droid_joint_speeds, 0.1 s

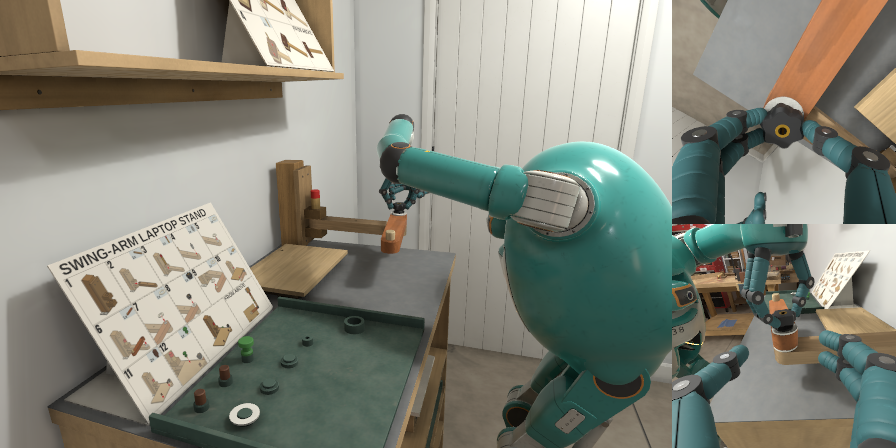R joints 49 57 -6 80 136 -91 18, 489 -227 181, -12 98 -17, 99 12 0, 70, tips 0 -44 145, 12 42 147, -12 43 147. L joints 117 17 -64 69 92 -101 -62, 475 -114 176, 3 1 -100, 75 66 2, 33, tips 0 26 145, 12 -24 146, -12 -24 146. Torso joints 438. Base. Camera 39 1124 510, 45 -85 -29, -89 -46 -3

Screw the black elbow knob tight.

[0.00, 0.00, 0.00, 0.00, 0.00, 0.00, 0.00, 0.44, 0.000, 0.000, 0.000, 0.000, 0.000, 0.000, 0.000, 0.000, 0.000, -0.03, -0.02, 0.06, 0.02, -0.05, -0.05, -2.12, 0.85, 0.000, 0.000, 0.000, 0.000, 0.000, 0.000, 0.000, 0.000, 0.000, 0.000, 0.000, 0.000, 0.00]
